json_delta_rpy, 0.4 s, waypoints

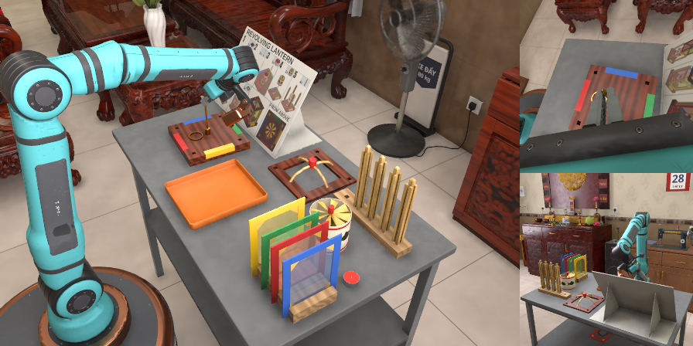R 660 49 158, -5 66 -75, 100 7 -1, 5. Base. Camera -209 -936 918, 58 51 -63, 65 -76 -1

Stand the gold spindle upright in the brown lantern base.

{"arm": {"position": {"x": -0.7, "y": -0.2, "z": -0.7}, "rotation": {"roll": -0.4, "pitch": -0.3, "yaw": 0.0}, "grip": 0.20}, "base": {"forward": 0.1, "left": -0.1, "turn_left": 0.0}}
